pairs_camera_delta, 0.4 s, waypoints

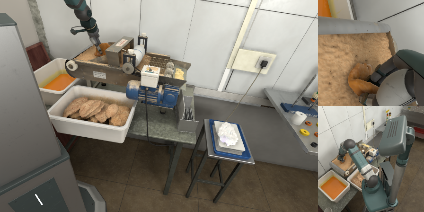R -342 -319 1016, 29 81 51, -27 -44 86, 3, tips 16 38 123, 21 56 124, 4 58 124. Base. Camera 1465, 12 -79 -60

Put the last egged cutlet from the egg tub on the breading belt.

position x=+3 y=+1 z=+1 rotation rx=-0.1 ry=-0.2 rz=-0.7 grip=-3 thumb thumb_x=+1 thumb_y=+11 thumb_z=-4 index index_x=+0 index_y=-7 index_z=-2 middle middle_x=+0 middle_y=-4 middle_z=-1
